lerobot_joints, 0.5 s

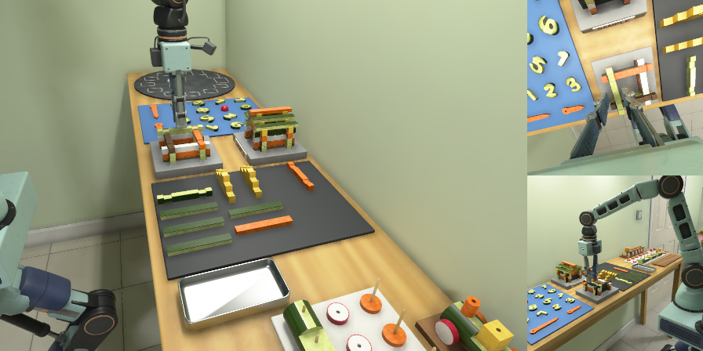R joints -21 16 7 100 -3 64 28, 442 202 105, 0 -1 -100, 2 -100 1, 29. Torso joints 255. Base. Camera 342 -629 448, 32 79 -53, 94 -35 5
{"j1.pos": -20.6, "j2.pos": 15.7, "j3.pos": 7.0, "j4.pos": 100.3, "j5.pos": -2.8, "j6.pos": 64.2, "j7.pos": 27.5, "grip.pos": 21, "t1.pos": 255.1, "forward.pos": 0.0, "left.pos": 0.0, "turn_left.pos": 0.0}

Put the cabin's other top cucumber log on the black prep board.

{"j1.pos": -20.4, "j2.pos": 16.4, "j3.pos": 6.9, "j4.pos": 102.1, "j5.pos": -2.7, "j6.pos": 61.6, "j7.pos": 27.2, "grip.pos": 21, "t1.pos": 255.1, "forward.pos": 0.1, "left.pos": -0.1, "turn_left.pos": 0.0}
